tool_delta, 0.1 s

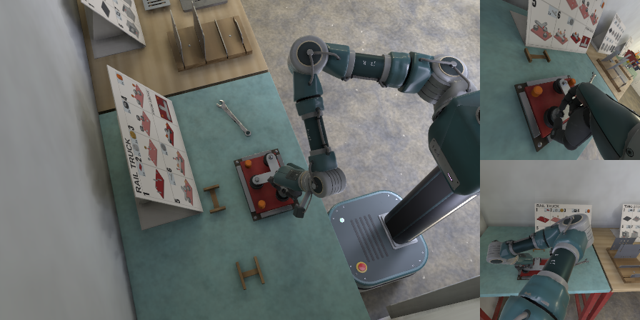R 128 1192 448, 0 100 0, -81 0 58, 8, tips 18 30 106, 18 61 108, 6 45 63, -10 43 56, -22 42 51. Base. Camera 1245, 0 91 42, 100 0 0

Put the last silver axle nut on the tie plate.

R501501499499500445501t500501500i500502500m500499504r500500503l500500502 B500500500
